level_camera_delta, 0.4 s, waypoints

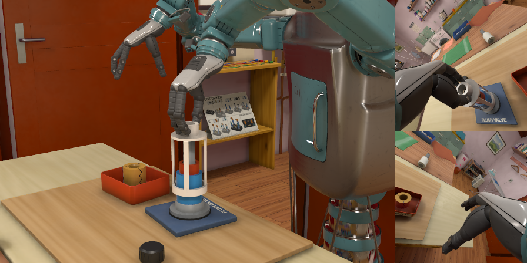R -148 186 1309, 0 100 0, -98 0 -22, 96, tips 15 -12 123, 21 106 124, 4 106 125. L -19 240 974, 0 100 0, 56 0 83, 29, tips 15 -25 124, 21 -70 125, 3 -68 125. Base. Camera 447, 0 25 97, 100 1 0

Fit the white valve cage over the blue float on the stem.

R500500500 L500534500500500500485t503473491i499519494m501509497
